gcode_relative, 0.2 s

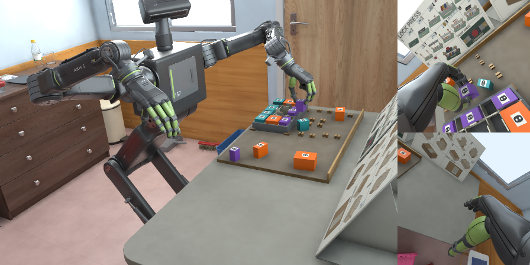R 377 -442 251, 0 0 -100, 100 0 0, 96, tips 15 -12 123, 21 106 124, 4 106 125, -13 107 122, -28 104 102. L 488 212 118, 1 0 -100, -100 -8 -1, 25, tips 15 -27 124, 24 -67 125, 7 -68 125, -9 -40 57, -21 -40 52. Camera 1075 -1122 658, -58 70 -41, 79 60 -10

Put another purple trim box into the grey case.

T1 G91 G1 X0.1 Y0.0 Z0.0
T2 G91 G1 X-28.1 Y-11.6 Z-3.7 A0.2 B0.3 C1.2 S10.8
